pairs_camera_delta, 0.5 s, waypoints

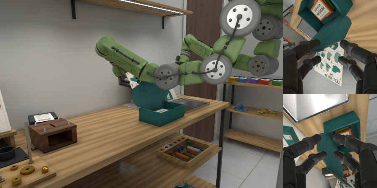R 227 -97 1289, -31 95 -7, 45 8 -89, 21, tips 18 -23 145, 18 14 143, -18 14 143, -18 -14 143. L -44 -65 1053, 44 55 71, -87 45 18, 35, tips 18 25 146, 18 -25 147, -18 -25 147, -18 26 146. Base. Camera 377, -1 -98 -20

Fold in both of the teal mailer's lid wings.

R: position x=-46 y=-18 z=+13 rotation rx=-1.9 ry=-16.3 rz=+2.0 grip=+13 thumb thumb_x=+0 thumb_y=-3 thumb_z=+2 index index_x=+0 index_y=+11 index_z=+3 middle middle_x=+0 middle_y=+11 middle_z=+3 ring ring_x=+0 ring_y=-12 ring_z=+3 | L: position x=-10 y=+4 z=-1 rotation rx=+2.9 ry=+22.4 rz=+30.5 grip=-1 thumb thumb_x=+0 thumb_y=+0 thumb_z=+0 index index_x=+0 index_y=+0 index_z=+0 middle middle_x=+0 middle_y=+0 middle_z=+0 ring ring_x=+0 ring_y=+0 ring_z=+0 | base forward=+0 left=+0 turn_left=+0.0
